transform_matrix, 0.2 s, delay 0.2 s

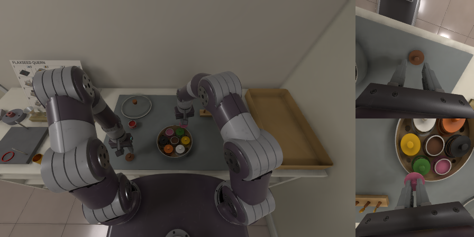R 460 -32 118, 1 0 -100, -20 98 0, 13. L 298 264 89, -13 -3 -99, -11 99 -1, 38. Base. Head 0 55. Camera 14 2 791, 57 0 -82, 0 -100 0
right matrix: -0.980 -0.197 0.007 0.460 -0.197 0.980 -0.002 -0.032 -0.007 -0.003 -1.000 0.118; gripper: 0.013
left matrix: -0.986 -0.111 -0.127 0.298 -0.109 0.994 -0.027 0.264 0.129 -0.013 -0.992 0.089; gripper: 0.038
base: 0.000 0.000 0.000
head: 0.000 0.959

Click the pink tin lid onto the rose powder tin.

right matrix: -0.969 -0.249 0.005 0.436 -0.249 0.969 0.003 0.046 -0.006 0.002 -1.000 0.100; gripper: 0.000
left matrix: -0.984 -0.115 -0.134 0.297 -0.114 0.993 -0.014 0.273 0.135 0.001 -0.991 0.075
